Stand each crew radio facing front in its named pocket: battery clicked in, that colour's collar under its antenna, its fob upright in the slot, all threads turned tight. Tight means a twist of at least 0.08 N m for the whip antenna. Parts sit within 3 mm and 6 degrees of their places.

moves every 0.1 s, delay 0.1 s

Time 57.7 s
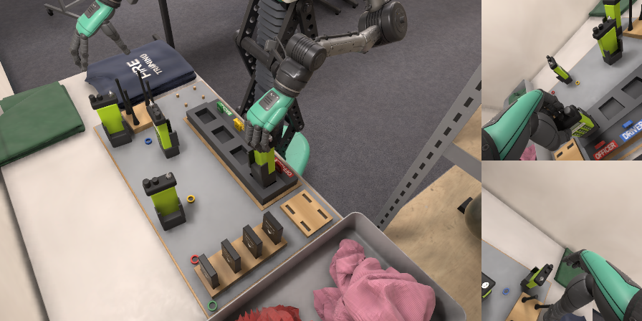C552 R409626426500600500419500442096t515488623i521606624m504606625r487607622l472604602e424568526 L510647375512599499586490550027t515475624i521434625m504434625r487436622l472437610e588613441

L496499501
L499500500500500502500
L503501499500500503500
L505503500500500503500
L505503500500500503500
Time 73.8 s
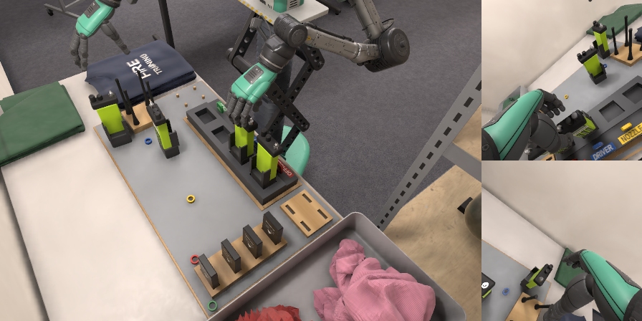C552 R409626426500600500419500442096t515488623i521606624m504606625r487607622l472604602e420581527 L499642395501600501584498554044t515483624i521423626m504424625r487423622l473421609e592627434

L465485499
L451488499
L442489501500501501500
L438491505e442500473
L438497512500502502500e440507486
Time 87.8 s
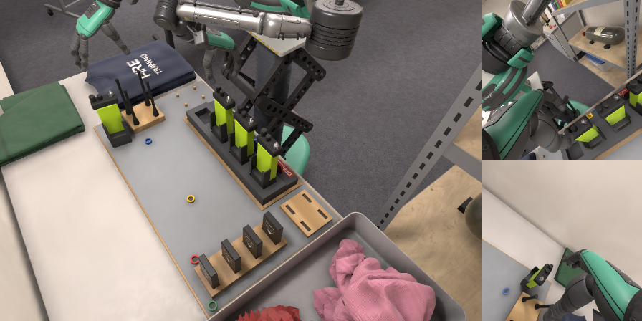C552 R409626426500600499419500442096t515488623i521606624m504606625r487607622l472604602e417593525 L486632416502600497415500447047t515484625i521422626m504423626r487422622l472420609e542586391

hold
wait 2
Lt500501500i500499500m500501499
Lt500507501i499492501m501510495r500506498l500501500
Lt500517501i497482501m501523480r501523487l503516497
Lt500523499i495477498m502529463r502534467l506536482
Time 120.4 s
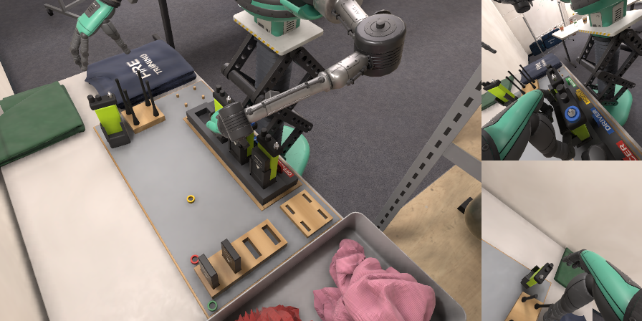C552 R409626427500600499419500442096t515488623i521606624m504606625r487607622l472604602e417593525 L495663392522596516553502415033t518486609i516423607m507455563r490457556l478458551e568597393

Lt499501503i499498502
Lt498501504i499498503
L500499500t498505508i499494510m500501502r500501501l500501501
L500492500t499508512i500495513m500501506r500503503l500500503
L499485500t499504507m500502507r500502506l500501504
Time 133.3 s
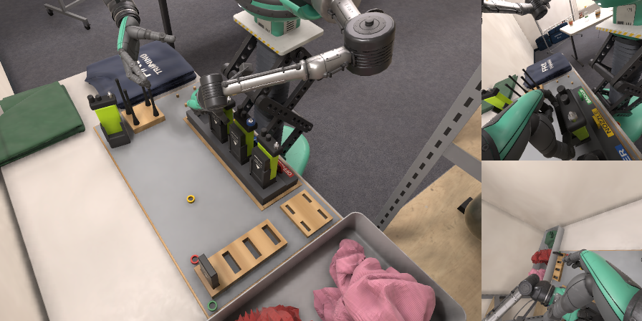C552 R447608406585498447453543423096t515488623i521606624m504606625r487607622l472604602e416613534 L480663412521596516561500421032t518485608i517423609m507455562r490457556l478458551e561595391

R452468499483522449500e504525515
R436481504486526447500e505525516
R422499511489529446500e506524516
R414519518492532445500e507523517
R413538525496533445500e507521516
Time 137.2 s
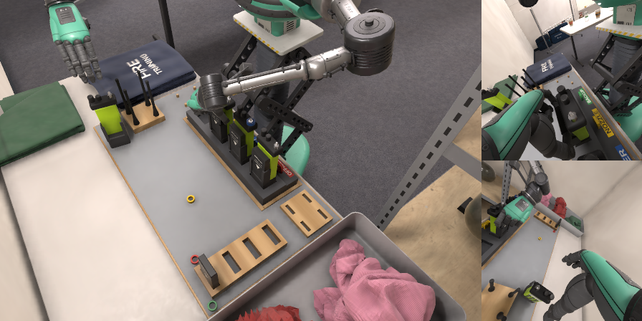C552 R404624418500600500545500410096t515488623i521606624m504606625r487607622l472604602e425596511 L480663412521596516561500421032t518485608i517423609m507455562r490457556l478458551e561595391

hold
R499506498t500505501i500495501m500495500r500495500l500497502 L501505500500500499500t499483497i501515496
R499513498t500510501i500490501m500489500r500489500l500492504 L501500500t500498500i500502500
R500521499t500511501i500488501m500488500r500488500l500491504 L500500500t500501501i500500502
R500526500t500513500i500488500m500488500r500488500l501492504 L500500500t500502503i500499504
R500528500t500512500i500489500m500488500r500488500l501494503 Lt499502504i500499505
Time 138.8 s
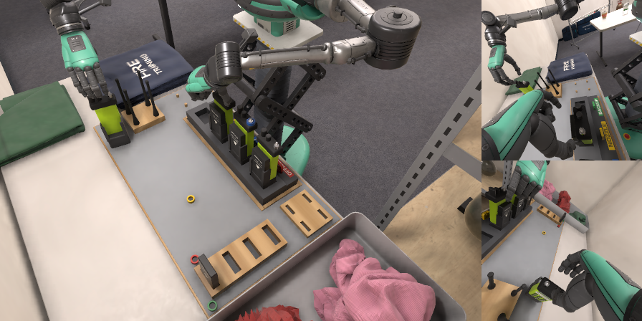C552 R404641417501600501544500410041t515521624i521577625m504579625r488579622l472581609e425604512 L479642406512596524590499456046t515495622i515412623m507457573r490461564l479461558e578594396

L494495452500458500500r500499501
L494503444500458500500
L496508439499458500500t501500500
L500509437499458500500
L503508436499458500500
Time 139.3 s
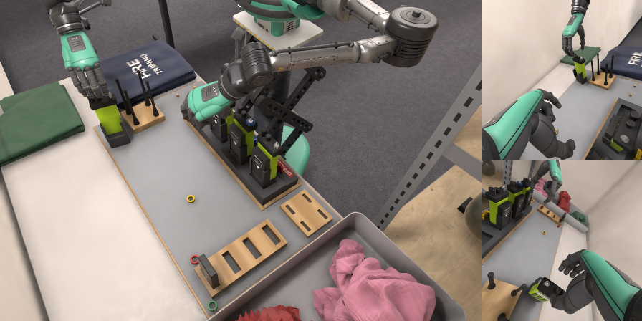C552 R404641417501600501544500410048t515516624i521578626m504579625r488579622l472581609e425604512 L477641379493596526596499529046t515495622i515412623m507457574r490460566l479461560e584596399

L506508437499458500500
L507511438499458500500
L506514440499457500500
L505518443500457499500e480495490
L503522445500458499500e472493487
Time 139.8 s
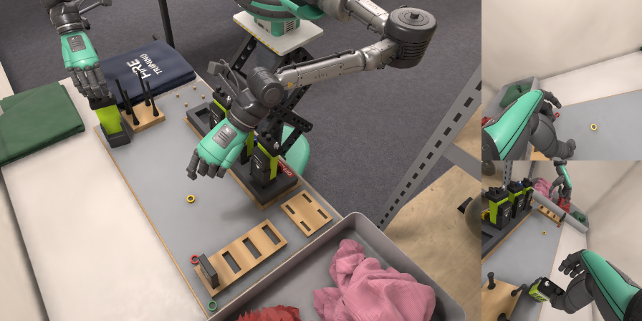C552 R404641417500600501544501410048t515516624i521578626m504579625r488579622l472581609e425604512 L480646347477596514550500587046t515495622i515412623m507457574r490460566l479461560e580595397

L501525446499458499500e464492486
L500529449499458499500e454495486
L499528451499459499500
L499527457499462499500
L499526463500467498500
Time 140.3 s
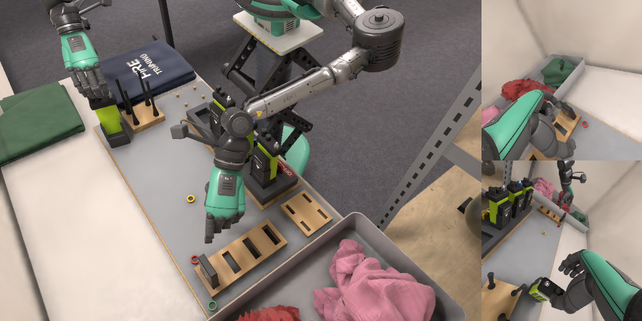C552 R403641417500600501544500410048t515516624i521578626m504579625r488579622l472581609e425604512 L481659319474596495479499598046t515495622i515412623m507457574r490460566l479461560e557593391

L499522471500473499500
L499518479500479499500
L500513487499485499500
L499509493499491499500
hold
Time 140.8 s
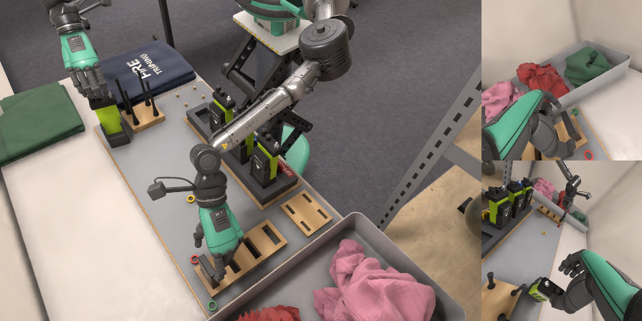C552 R403641417501600501544501410048t515516624i521578626m504579625r488579622l472581609e425604512 L481667307478597485444500583046t515495622i515412623m507457574r490460566l479461560e538599391

hold
L501500500500499500500
hold
hold
hold
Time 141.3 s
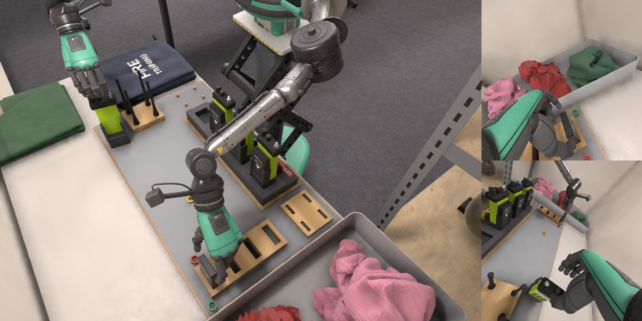C552 R404641417501600501544500410048t515516624i521578626m504579625r488579622l472581609e425604511 L481668306479597484441500581046t515495622i515412623m507457574r490460566l479461560e537599391

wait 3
R501499502
hold
hold
R500499500
hold
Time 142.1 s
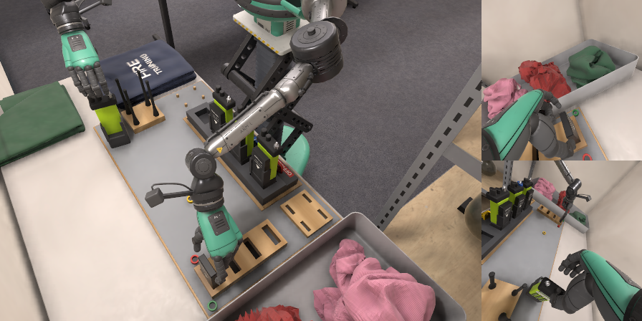C552 R404640418501600501544501410048t515516624i521578626m504579625r488579622l472581609e425604512 L481668306479597484441500581046t515495622i515412623m507457574r490460566l479461560e537599391

hold
R498503502499502500500
R494508504499504501500t500501500i500498500m500498500r500498500l500497500
R491517505499505501500t500504500i500494500m500495500r500495500l500494500 L500499500
R493524504500504500500m500495500r500495500l500494500e497509508
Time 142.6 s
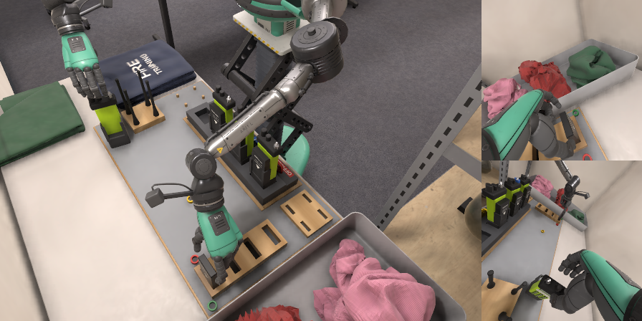C552 R402644419500600500540500409044t515517624i521576626m504576625r488577622l472578609e423607515 L481668306479597484441500581046t515495622i515412623m507457574r490460566l479461560e537599391

R496524502500502500500t500504500i500494500m500495500r500495500l500494500
R498517501t500504500i500494500m500495500r500495500l500494500
R500509500t500504500i500494500m500495500r500495500l500494500
R499509502t500504500i500494500r500495500l500495500
R499509502t500504500i500494500m500497501r500495500l500495500
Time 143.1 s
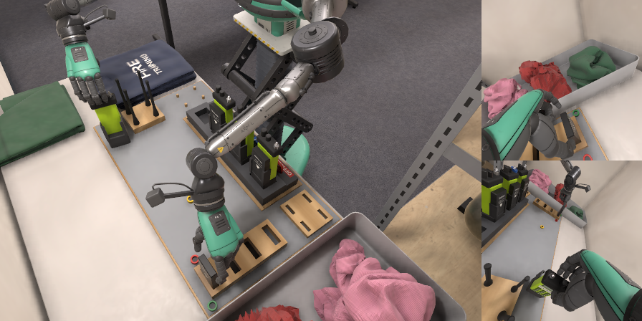C552 R401649419500600498539499408029t515523624i521566626m504567624r488569622l472569609e423609516 L482668306479597484441500581046t515495622i515412623m507457574r490460566l479461560e537599391

Rt500504500i500494500m500498502r500495500l500495500
Rt500505500i500495500m500498502r500495500l500495500
Rt500505500i500495500m500499502r500495500l500495500
Rt500505500i500495500m500499502r500495500l500495500
Rt500501500i500496500m500499502r500495500l500495500
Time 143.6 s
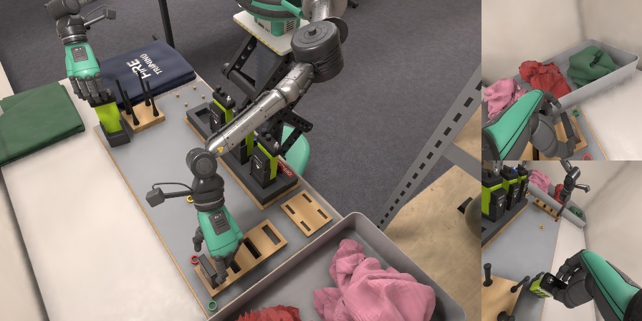C552 R401649419500600498539498408017t515527625i521558625m504560623r488561622l472561609e423609516 L481668306479597484441500581046t515495622i515412623m507457574r490460566l479461560e537599391

Ri500495500m500499502r500495500l501495500
Ri500495500m500499502r500494500l501495500
R499504502502500500500i500495500m500499502r500494500l500495500
R500498501502501500500m500499502r500495500l500497500
R507487500502508500500m500498502
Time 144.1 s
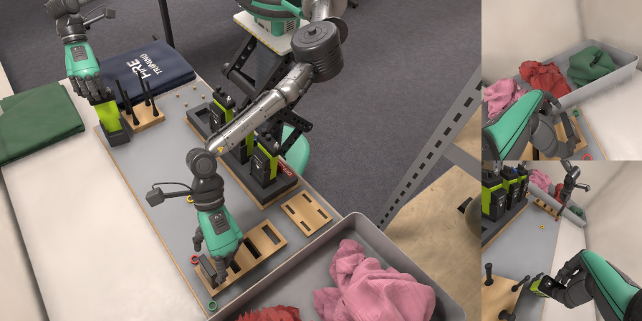C552 R401649419500600499538500407010t516528625i521552626m504554624r488552622l472553609e423609516 L481668306479597484441500581046t515495622i515412623m507457574r490460566l479461560e537599391

R518475500501515499500m500497501
R535467502501520499500t500506499i500498500m500500499
R550468506501522499500t501517495i499492497m500498498
R559474510502523499500t500506500i500499500m500498500e490490521
R562482514502523498500t499502501e492489517
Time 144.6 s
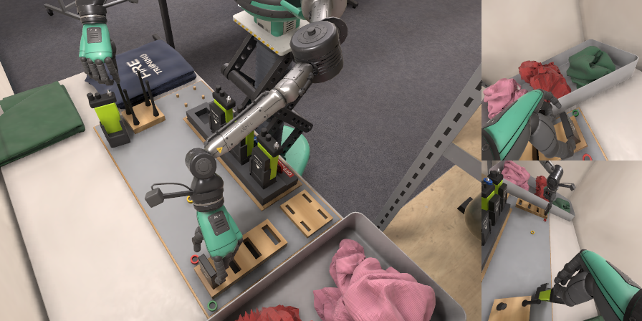C552 R419635422501600502505502400000t515537623i520548625m504552624r488551622l472553609e417606527 L481668306479597484441500581046t515495622i515412623m507457574r490460566l479461560e537599391

R563490517502526498500t500501501e496492509
R564497520502529497500t500504500e499496501
R563502520501532497500t500505500e503497491
R561507518501534497500e508499479
R554509514501533497500i500499499e512500471
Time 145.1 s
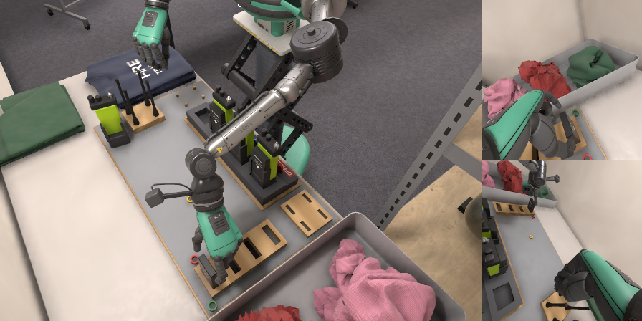C552 R451634432506600502454504411000t515540625i521551626m504550625r488551622l472553609e417603525 L481668306479597484441500581046t515495622i515412623m507457574r490460566l479461560e537599391

R546510510501530497500t501509497i500495498m500498499e515503468
R537510506501526497500t501509497i500494498m500497499e515497470
R528509504501521497500t500503499i500497499m500499500e514490474
R518507502501515498500i499497499e510488482
R510505501501510499500e507491488
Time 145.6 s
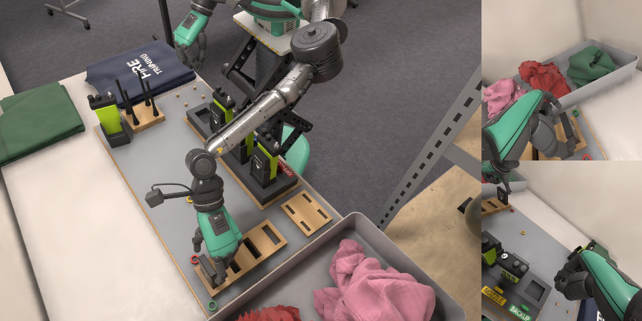C552 R469639436511599499422508438000t515541624i521551626m504550625r488551622l472553609e424601513 L481668306479597484441500581046t515495622i515412623m507457574r490460566l479461560e537599391

R505502500e504494494
R502502501501502500500
L500500500
R500500500
hold
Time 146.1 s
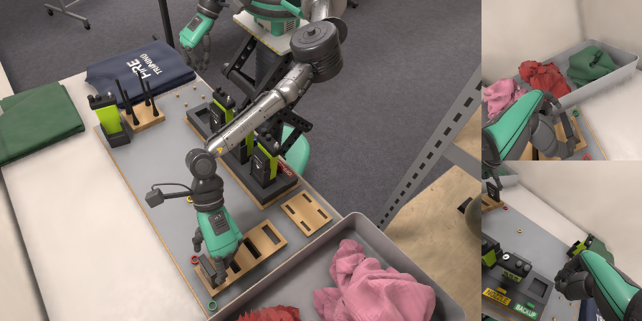C552 R470640436510599499419508442000t515541624i521551626m504550625r488551622l472553609e425600511 L481668306479597484441500581046t515495622i515412623m507457574r490460566l479461560e537599391

hold
hold
R495499499500497500500t501502499i500498499m500501500r500501500l500501500
R488499496500493501500t500493500i500509501m499510501r499510501l498509501
R474499494499487501500t500481501i501520501m500519502r500518501l499521501
R462498493499480502500t500476500i500523500m500521500r500520500l500521501
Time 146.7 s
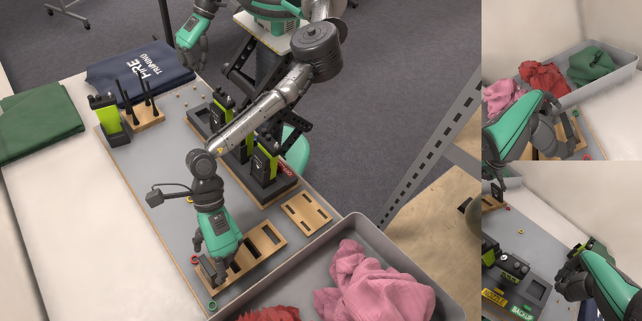C552 R465640434509600500425507434011t515534625i521559627m504559626r487561623l471563610e422599514 L481668306479597484441500581046t515495622i515412623m507457574r490460566l479461560e537599391

R448497490500473502500i500519499m500519499r501513499l501515500
R439496487500469502500r500510499l501509499e483499537
R434495484499468502500r500507499
R434493483498467502500
R436496483498466502500r500502500
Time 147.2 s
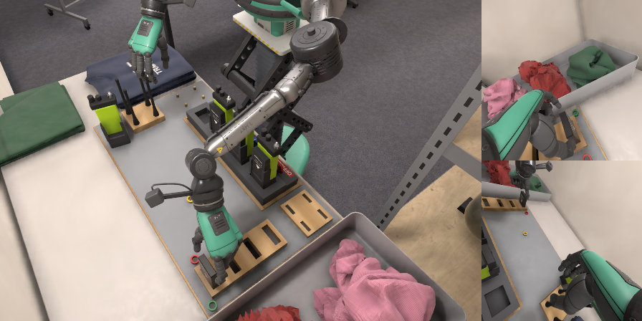C552 R435637427505600504469505405047t515516624i521578626m504578625r488578621l472580610e415600529 L481668306479597484441500581046t515495622i515412623m507457574r490460566l479461560e537599391

R437500485497466502500
R443503488497467502500
R449504491497470502500
R460505494498474502500
R469505496498479502500
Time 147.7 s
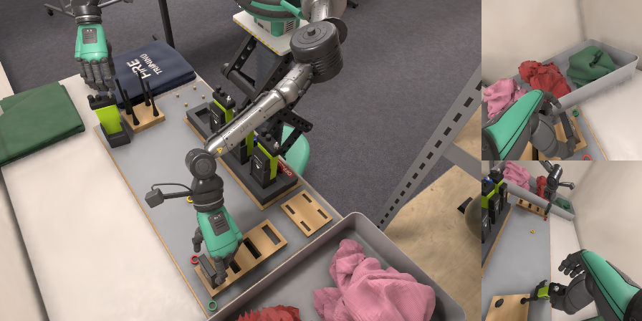C552 R407639420501600501523501403048t515516624i521578626m504578625r488579622l472580610e418603522 L481668306479597484441501581046t515495622i515412623m507457574r490460566l479461560e537599391

R480504498498485501500
R488504500499490501500
R494502500
R498501500500498501500
hold
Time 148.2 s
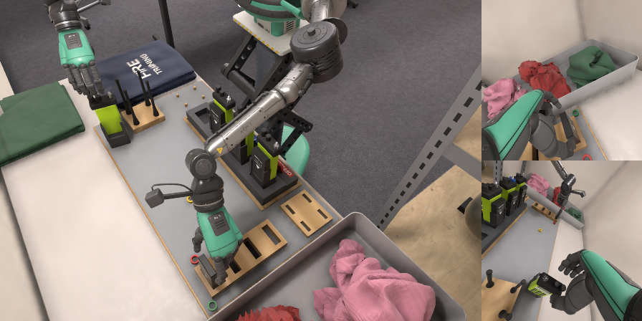C552 R400640419500600500539500408048t515516624i521578626m504578625r488579622l472580610e422603516 L481668306479597484441500581046t515495622i515412623m507457574r490460566l479461560e537599391

R501500501500500500500
hold
R500499500
hold
hold
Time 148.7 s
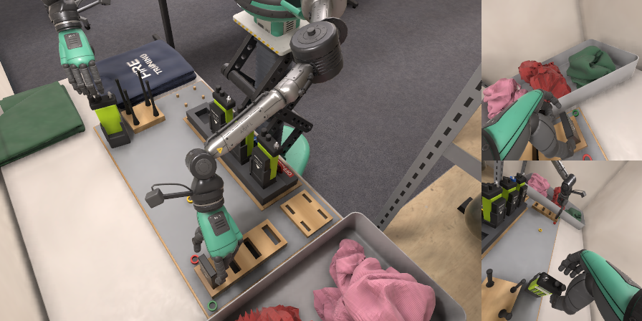C552 R401640419500600500539500408048t515516624i521578626m504578625r488579622l472580610e422603516 L481668306479597484441500581046t515495622i515412623m507457574r490460566l479461560e537599391

hold
R500506501
R500513501t500503500i500497500m500497500r500497500l500498500
R500521501t500505500i500495500m500495500r500495500l500496500
R500524500500499500500i500495500m500495500r500495500
R500521500t500504500i500494500m500495500r500495500l500496500
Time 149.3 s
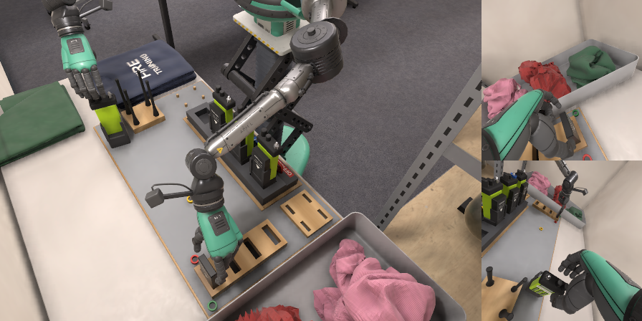C552 R401646419500600500539500408041t515519624i521575626m504575625r488575622l472578610e422606516 L481668306479597484441500581046t515495622i515412623m507457574r490460566l479461560e537599391

R500513500t500503500i500494500m500495500r500495500l500496500
R500509501t500503501i500494500m500496501r500495500l500496500
R499509502t500503500i500494499m500497501r500495500l501496500
Rt500504500i500494500m500498502r500495500l501495500
Rt500505500i500495500m500499502r500495500l500495500
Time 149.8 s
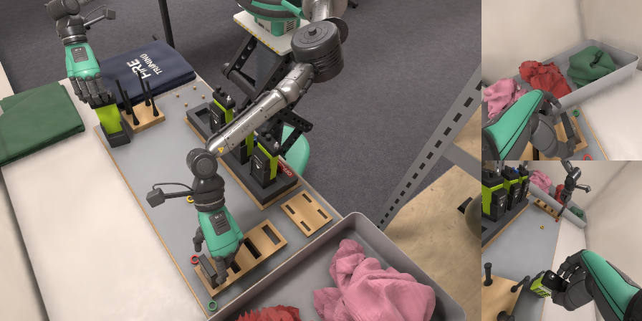C552 R401650419500600498540498408027t515523624i521565625m504565623r488567622l472571610e422608516 L481668306479597484441500581046t515495622i515412623m507457574r490460566l479461560e537599391

Ri500496500m500500502r500495500l500495500
Rt500505500i500502500m500500503r500495500l500495500
Rt500506500r500495500l500494500
Rt500507500m500500503r500495500l500494500
Rt500507499m500500502r500495500l500494500
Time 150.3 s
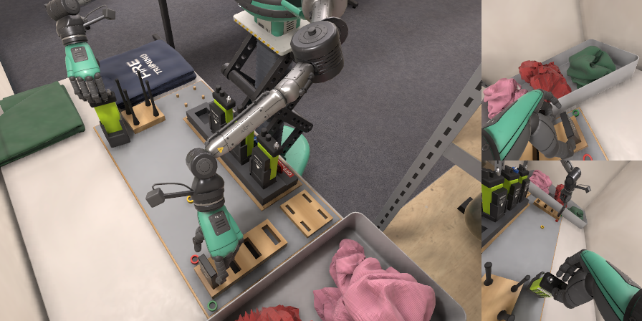C552 R401650419500600498539498408019t515528625i521564625m504561623r488559622l472563610e422608516 L481668306479597484441500581046t515495622i515412623m507457574r490460566l479461560e537599391

R499508501t500508499m500499502r500495500l500494500
R499501501t500503499r500494500l500494500e499495500
R500492501502501500500m500499502r500500499l500495500
R506477500501505500500m500499502
R515462499501510499500m500497501
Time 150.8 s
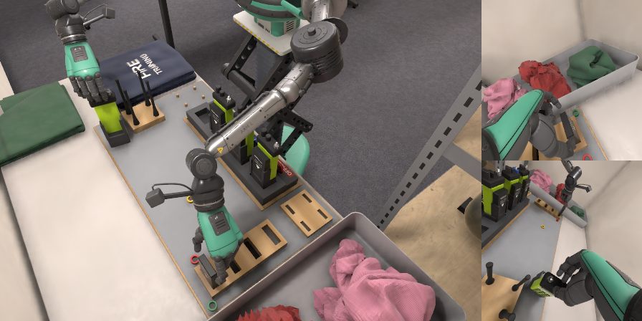C552 R401648419500600500539500408014t515533624i521565625m504559625r487555622l472554610e421605517 L481668306479597484441500581046t515495622i515412623m507457574r490460566l479461560e537599391

R532459500501517499500m500496500
R549464501502524499500m500495500
R559470504502530499500t500499500m500495500
R562473507502535498500t501504499i500498499m500499499l500504500e494476513
R564480511502538497500t502515496i499492498m500498498r500499500l500503500e499474503
